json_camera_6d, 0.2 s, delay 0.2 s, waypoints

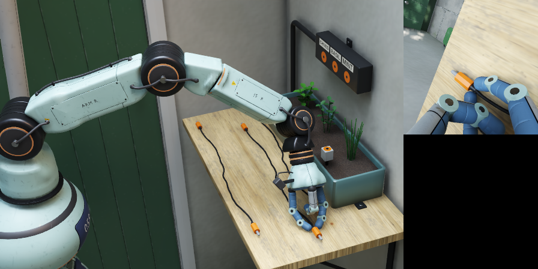R 270 217 1415, 17 98 -4, -11 6 99, 21, tips 0 28 100, 12 7 147, -12 7 147. Camera 985, -8 -84 -54
{"arm": {"position": [0.270, 0.217, 1.415], "rotation": [-0.979, 0.167, -0.120, -0.112, 0.059, 0.992], "gripper": 0.021, "thumb": [0.000, 0.028, 0.100], "index": [0.012, 0.007, 0.147], "middle": [-0.012, 0.007, 0.147]}}

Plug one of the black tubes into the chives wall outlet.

{"arm": {"position": [0.270, 0.217, 1.414], "rotation": [-0.978, 0.167, -0.121, -0.113, 0.059, 0.992], "gripper": 0.022, "thumb": [0.000, 0.027, 0.099], "index": [0.012, 0.006, 0.146], "middle": [-0.012, 0.006, 0.146]}}
